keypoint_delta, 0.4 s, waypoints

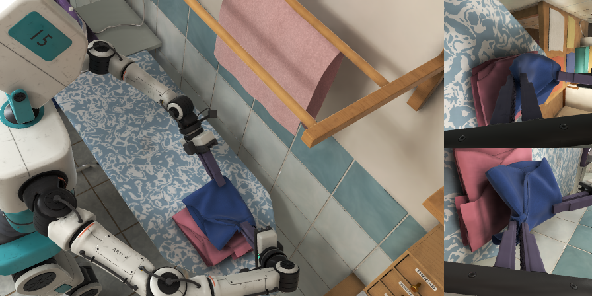R 248 1243 631, -26 58 77, -18 -81 55, 7. L 171 1246 785, 54 62 -57, 43 -78 -45, 9. Base. Camera 1361, 12 80 59, 99 -14 0

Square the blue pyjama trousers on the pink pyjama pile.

R504496501499497502501504497 L503497501499504503502497498 B500500500
